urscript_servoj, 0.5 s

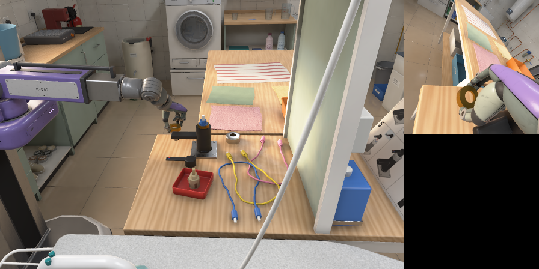R joints 3 88 93 33 -69 -65, 674 71 68, 0 0 -100, 58 82 0, 45, tips 15 15 122, 23 75 123, 7 76 123, -8 28 69, -17 30 59. Torso joints 672. Base. Camera 860 -1009 670, -6 86 -51, 100 5 -3
servoj([0.0520, 1.5306, 0.093, 0.5804, -1.2088, -1.1307])
rq_move(131)
set_thumb([0.015, 0.015, 0.122])
set_index([0.023, 0.075, 0.123])
set_middle([0.007, 0.076, 0.123])
set_ring([-0.008, 0.028, 0.069])
set_little([-0.017, 0.030, 0.059])
set_torso([0.672])
set_base([0.000, 0.000, 0.0000])

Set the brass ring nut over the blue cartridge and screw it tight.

servoj([0.0999, 1.6506, 0.159, 0.5691, -1.3432, -1.0995])
rq_move(172)
set_thumb([0.016, 0.028, 0.120])
set_index([0.023, 0.069, 0.123])
set_middle([0.007, 0.070, 0.122])
set_ring([-0.008, 0.028, 0.063])
set_little([-0.017, 0.031, 0.057])
set_base([0.000, 0.000, -0.0001])
